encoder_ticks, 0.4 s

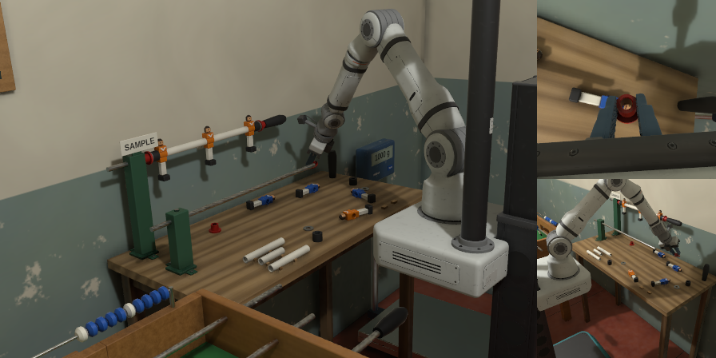R joints 17 40 104 -69 -2 -155, 701 -186 122, 58 -14 -80, 33 -86 39, 23. Torso joints 526. Base. Camera -644 1293 692, 69 -65 -30, -70 -71 -5
2240,2503,3232,1267,2026,288,23,526,0,0,2048

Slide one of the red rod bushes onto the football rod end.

2195,2447,3287,1094,2149,311,17,526,0,0,2048
